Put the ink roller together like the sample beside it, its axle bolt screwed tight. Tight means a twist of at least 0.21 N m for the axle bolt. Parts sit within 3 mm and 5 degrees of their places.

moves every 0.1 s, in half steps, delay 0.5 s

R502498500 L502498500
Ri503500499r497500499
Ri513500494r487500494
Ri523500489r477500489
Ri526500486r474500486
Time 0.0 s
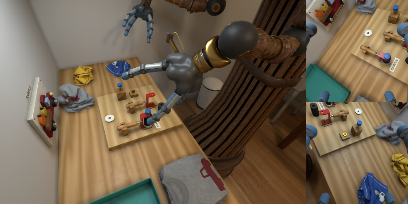C544 R478598502475574437426527561196t500390679i609500679m500609679r391500679e595560519 L503592354434573520503476597195t500610679i610500679m500390679r390500679e634562396

Ri522500486r478500486
Ri516500488r484500488
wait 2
R504498500502498502500t500501500
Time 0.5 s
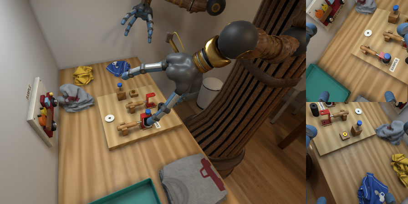C544 R478598502475574437426527561196t500390679i625500672m500609679r375500672e595560519 L503592354434573520503476597195t500610679i610500679m500390679r390500679e634562396

R506498496508492506500t500506500m500494500
R510496490516486513500t500511500m500489500 L502496500
R517494485523476521500t500512500m500489500 L504494500
R521494479531466525500t500509500m500489500 L504492498
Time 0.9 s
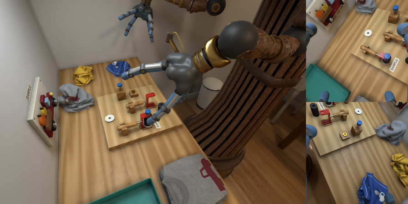C544 R478598502475574437426527561196t500390679i645500659m500609679r355500659e595560519 L503592354434573520503476597195t500610679i610500679m500390679r390500679e634562396

R525494475537460527500t500506500m500489500 L502492498
R525492477539458525500t500505500m500489500 L502490500
R525494475539458523500t500505500m500489500 L502488500
R523494477539456521500t500507500m500489500 L502488500
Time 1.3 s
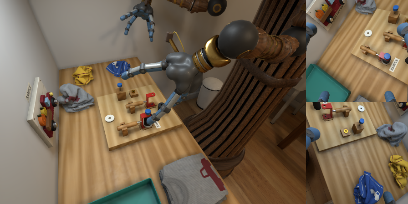C544 R479598501475577442419517557183t500399679i646500658m500601679r354500658e597561518 L503592354434573520503476597195t500610679i610500679m500390679r390500679e634562396

R523494477539454519500t500507500m500489500 L502486500
R523494477539454517500t500508500m500489500 L502484502
R525494475540452513500t500508500m500489500 L502484502
R525494477540452509500t500508500m500489500 L502486500
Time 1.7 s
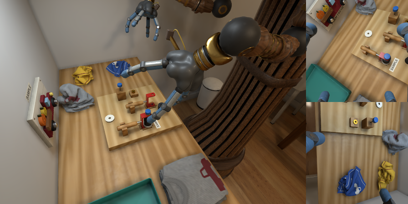C544 R484597496474587457405486529161t500408679i646500658m500588679r354500658e602562514 L503590354434573520503476597195t500610679i610500679m500390679r390500679e634562396

R525494477540452507500t500508500m500488500 L502486500
R523496477540452507500t500508500m500488500 L502486500
R523496475538452503500t500508500m500488500 L502488502
R525496477538452501500t500509500m500488500 L502488502
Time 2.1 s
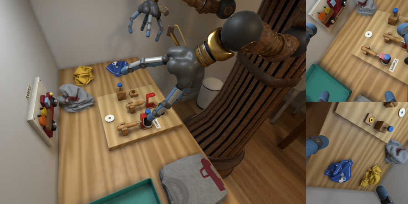C544 R489597492473593476406469486140t500417679i646500658m500575679r354500658e607562511 L503587354434573520503476597195t500610679i610500679m500390679r390500679e634562395

R523496479538454499500t500511500m500487500 L502490502
R521496481534460497500t500512499m500487497 L504492500
R517496487524470497500t500512500m500487492 L502494500
R510498492516480497500t500512500m500489490 L502496502
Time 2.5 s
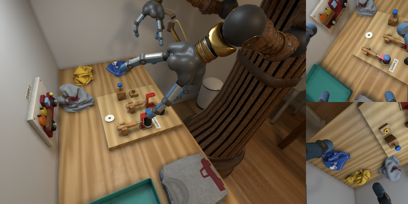C544 R494596487473596495422475443116t500427679i646500658m500562679r354500658e610562509 L503584354434573520503476597195t500610679i610500679m500390679r390500679e633562395

R506500496t500512500m500494493
R504500500502498500500t500512496m500497496
R502498502500500500500t500513490
Rt500502500m500495498
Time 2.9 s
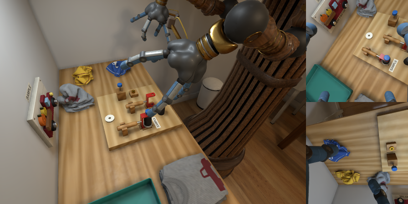C544 R498595483473595512446495416088t500440679i646500658m500547678r354500658e611562508 L503582354434573520503476597195t500610679i610500679m500390679r390500679e632562394

Rt500510499i496500503m500485492r504500503
Rt500502497i500500499m500501500r500500499
Rt500507495i499500501m500497499r501500501
R504498504t500498495i503500498m500509504r497500498 L504496502
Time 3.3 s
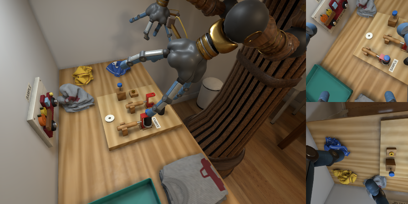C544 R499595482473595515452500412064t500455677i646500658m500538669r354500658e610562507 L503582354434573521503476597195t500610679i610500679m500390679r390500679e632562394

Rt500499497
hold
hold
hold
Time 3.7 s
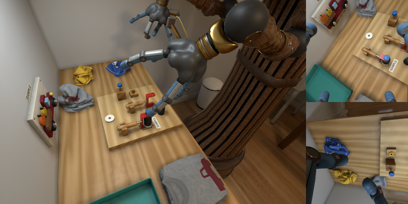C544 R499595482473595515451500413048t500463672i643500659m500531665r357500659e610562507 L503582354434573521503476597195t500610679i610500679m500390679r390500679e632562394

B500500503
B502499513
B503497528
B505496542
B506495553
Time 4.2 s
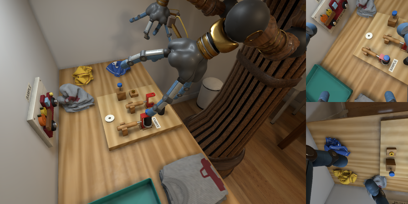C544 R500595482473595515451500413055t500463668i646500658m500537668r354500658e610562507 L503582354434573521503476597195t500610679i610500679m500390679r390500679e632562394

B507494561
B508493567
B509493570
B508494570
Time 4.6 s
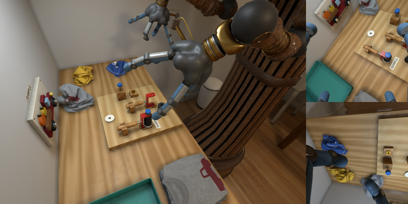C544 R498595477472595514455500411056t500463668i645500658m500538668r355500658e607562507 L507582349434573518499476597195t500610679i610500679m500390679r390500679e634562394

B508494567
B507494560
B506495551
B504497540
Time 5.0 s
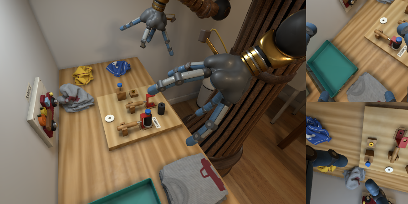C544 R493595452470595509472500404056t500463668i645500658m500538668r355500658e595562501 L525582328432573505481476595195t500610679i610500679m500390679r390500679e642562396

B503498526
B501499512
hold
hold
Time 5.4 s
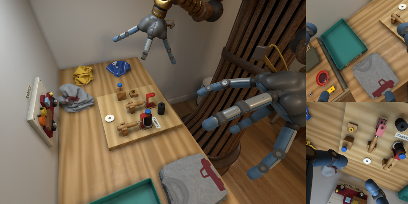C544 R492595423469595502493500400056t500463668i645500658m500538668r355500658e582562493 L550582308432573491462475589195t500610679i610500679m500390679r390500679e650562400

hold
hold
hold
R502502502 L502500502
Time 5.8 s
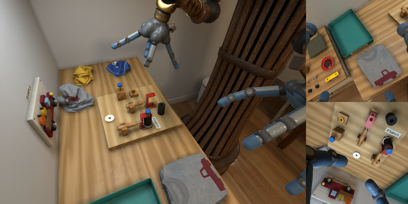C544 R494595411469595500502500400056t500463668i645500658m500538668r355500658e578562488 L562582302433573485455475586195t500610679i610500679m500390679r390500679e653562402

R502510502e498512498 L502510502e498512498
R502522502e496526498 L502524502e498526498
R500536502e496536500 L502536502e500536498
R500546502e500538500 L500546502e500538500
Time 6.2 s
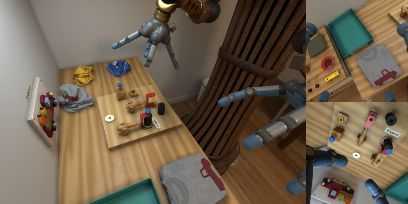C544 R494595411469595500502500400056t500463668i645500658m500538668r355500658e578562488 L562582302433573485454476586195t500610679i610500679m500390679r390500679e653562402

R500548504e500540500 L500546504e500540500
R502544502e500540500 L502540502e500540500
R504538502e498540500 L502536502e498540498
R502536504e496540498 L502536502e498540496
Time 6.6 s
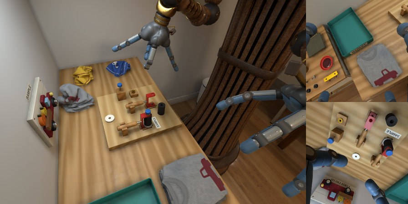C544 R495599411469595500502500400056t500463668i645500658m500538668r355500658e578565489 L562586302433573485454476586195t500610679i610500679m500390679r390500679e653565402

R502538502e496540498 L502538502e500540496
R500536502e496540498 L500536502e498540496
R500536502e496540498 L500536504e498540498
R502538502e496540498 L500536502e498540498
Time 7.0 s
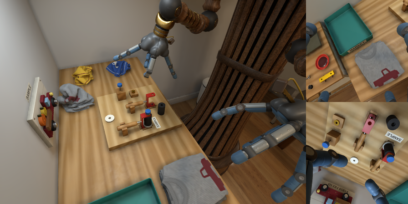C544 R494609411469595500502500400056t500463668i645500658m500538668r355500658e579574489 L562597302433573485454476586195t500610679i610500679m500390679r390500679e654574402

R502534502e496540498 L500534502e498540496
R500524502e492538496 L502524502e496538494
Le498522496
hold
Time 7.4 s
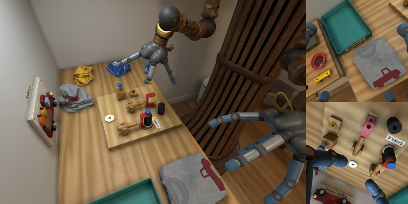C544 R494618411469595500502500400056t500463668i645500658m500538668r355500658e578583489 L561605302433573485454476586195t500610679i610500679m500390679r390500679e654583402

hold
hold
hold
R486512495500500498500
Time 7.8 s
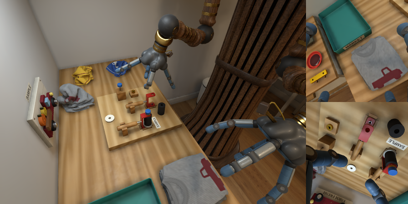C544 R494625411469595500501500400056t500463668i645500658m500538668r355500658e578591489 L562612302433573485454476586195t500610679i610500679m500390679r390500679e653592402

R468526489500500494500
R449540480500500490500
R435550474498502488500
R425556469499502486500
R423558467499500486500
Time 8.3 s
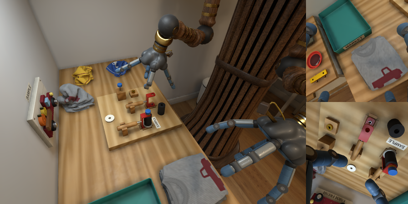C544 R494624411469595500502500400056t500463668i645500658m500538668r355500658e578592488 L562612302433573485454476586195t500610679i610500679m500390679r390500679e653592402

R423558467499500486500
R423558467499500486500
R423558467497500486500
R423558467496502488500
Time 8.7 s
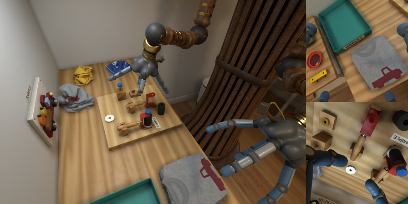C544 R484633407476597500501501400056t500463668i645500658m500538668r355500658e566591484 L562612302433573485454476586195t500610679i610500679m500390679r390500679e653592401

R429552471498502488500
R437546474498500490500
R453536478496500492500
R468522487
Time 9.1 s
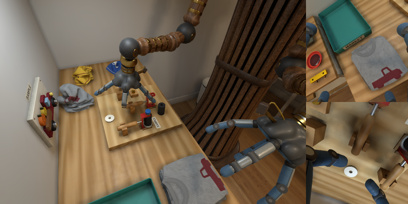C544 R467647399487599501500501400056t500463668i645500658m500538668r355500658e546586475 L561612302433573485454476586195t500610679i610500679m500390679r390500679e654592402

R484510495498500500500
R498502500
hold
hold
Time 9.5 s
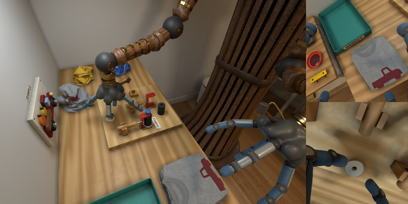C544 R451660392498600501499501400056t500463668i645500658m500538668r355500658e526575464 L561612302433573485454476586195t500610679i610500679m500390679r390500679e654592402

hold
hold
hold
R502498500
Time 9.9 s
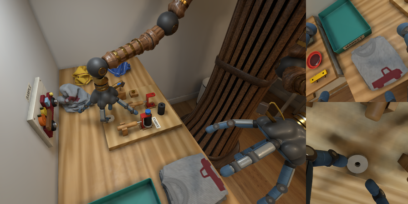C544 R446663390500600500499500400056t500463668i645500658m500538668r355500658e521570460 L561612302433573485454476586195t500610679i610500679m500390679r390500679e654592402

hold
hold
hold
R502512502
R502526502500498498500
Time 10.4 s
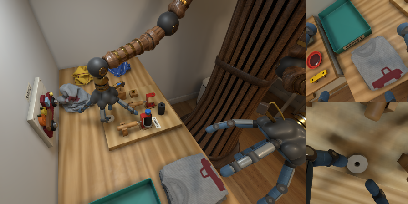C544 R446663390500600500499500400056t500463668i645500658m500538668r355500658e521570460 L561612302433573485454476586195t500610679i610500679m500390679r390500679e654592402

R502528502
R502524502
R502522502
R502518500
R502510500
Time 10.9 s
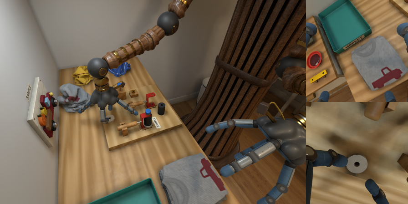C544 R446664390500600500499500400056t500463668i645500658m500538668r355500658e521570460 L562612302433573485454476586195t500610679i610500679m500390679r390500679e654592402

hold
Rt500501500
hold
Rt500502498m500497496
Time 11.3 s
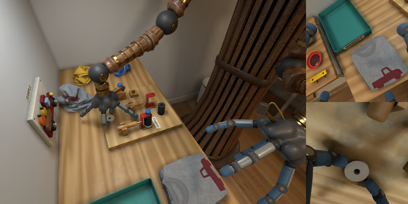C544 R446671390501600500500500400056t500463668i645500658m500538668r355500658e519568457 L561612302433573485454476586195t500610679i610500679m500390679r390500679e654592402

R504506502t500509495m500492495
R504506502t500512496m500488496
R502506502m500490498
R502504502t500497502m500501499
R502506502t500498501i498500502m500498497r502500502
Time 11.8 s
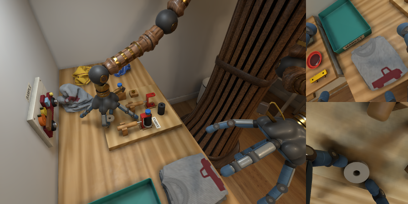C544 R446672390500600500500500400056t500463668i645500658m500537668r355500658e519567457 L562612302433573485454476586195t500610679i610500679m500390679r390500679e654592402

Rt500499500i493500506m500497497r507500506
Rt500501499i491500507m500494496r509500507
R502498502t500503497i491500507r509500507
R502484502i493500505r507500505
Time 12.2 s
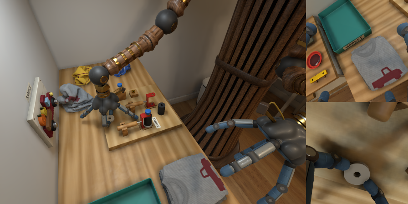C544 R446673390500600500500500400044t500469665i645500658m500532665r355500658e518567456 L561612302433573485454476586195t500610679i610500679m500390679r390500679e654592402

R502462502i492500505r508500505
R504438502i492500505m499496498r508500505
R504422502t500503498i493500505r507500505
R504422504i493500504r507500504
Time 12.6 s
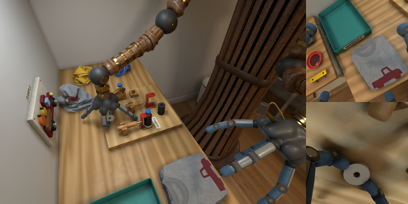C544 R446673390500600501500501400045t500467664i640500663m500532663r360500663e518567456 L562612302433573485454476586195t500610679i610500679m500390679r390500679e654592402

R506432506
R520454513i498500501m500496498r502500501
R539476521502502500500i498500501r502500501
R561488534502504500500
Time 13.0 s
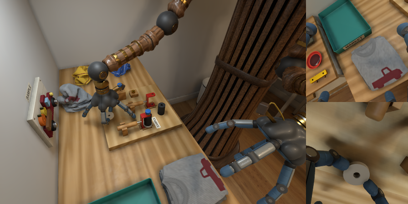C544 R446665389500600500500500400044t500467663i630500670m500531662r370500670e520570459 L561612302433573485454476586195t500610679i610500679m500390679r390500679e654592402

R578492545500506498500
R588494549500506498500
R590494553502504500500
R592494551502504500500
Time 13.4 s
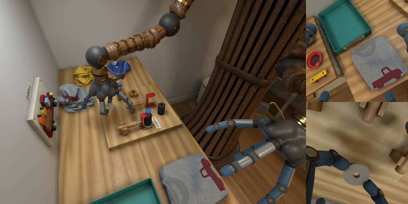C544 R448651391500600500500500400044t500467663i623500673m500531663r377500673e524573464 L561612302433573485454476586195t500610679i610500679m500390679r390500679e654592402

R592496551500506498500
R592496553502506498500
R592494553502506498500
R592494551
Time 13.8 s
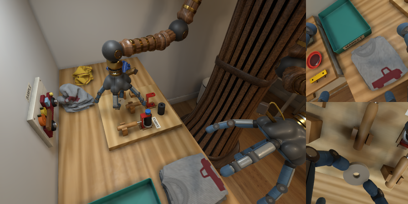C544 R464649400500600500496500400044t500467663i622500674m500531663r378500674e539583473 L562612302433573485455476586195t500610679i610500679m500390679r390500679e654592402

R592496551502504498500
R588496549502506498500
R580496545
R563502536502504500500
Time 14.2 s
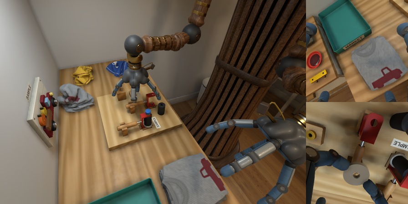C544 R484647411499600499492499400044t500467663i622500674m500531663r378500674e560590483 L562612302433573485454476586195t500610679i610500679m500390679r390500679e654592402

R543514528
R523536515500502498500
R510558506
R502572502
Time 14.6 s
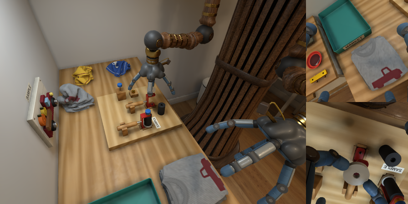C544 R504646422500600500488500401044t500467663i622500674m500531663r378500674e581592491 L562612302433573485454476586195t500610679i610500679m500390679r390500679e653592402

R502576502i499500500m501496498r501500500
R502560502e506500494
R502540502
R502518502
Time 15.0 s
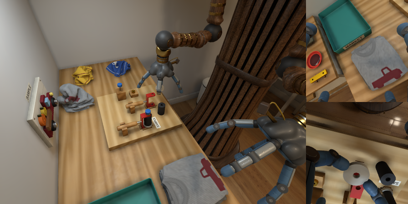C544 R515650428500600500486500401044t500467663i622500674m500531663r378500674e593591496 L562612302433573485454476586195t500610679i610500679m500390679r390500679e653592401

R502504502
hold
hold
R490502490498500502500
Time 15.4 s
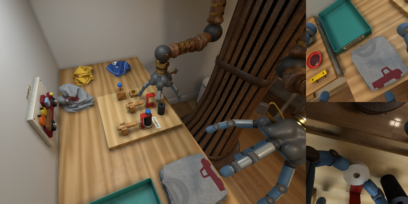C544 R515666428501600500486500401044t500467663i621500674m500531663r379500674e593591496 L561612302433573485454476586195t500610679i610500679m500390679r390500679e653592401

R477504477494500504500
R467504473
R463500471
R467498473
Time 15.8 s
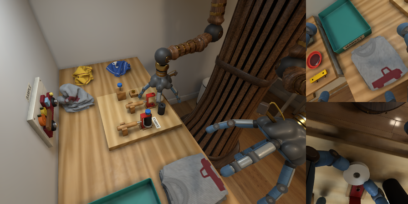C544 R515668428500600500485500401044t500467663i621500674m500531663r379500674e594591495 L562612302433573485454476586195t500610679i610500679m500390679r390500679e653592401

R473498479
R484502489
R496506498
R502506502
